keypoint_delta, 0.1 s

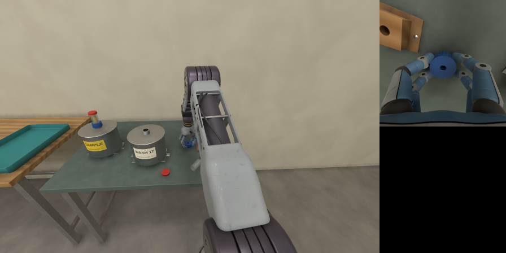R -10 594 756, 0 100 0, -91 0 -41, 33, tips 19 -24 147, 18 25 146, -18 25 147, -18 -23 146. Base. Head -42 31. Camera 613, 0 52 86, 100 0 0

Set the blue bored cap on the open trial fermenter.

R500500500486500494514500506t499523491i500468487m500468486r500529487 E501500
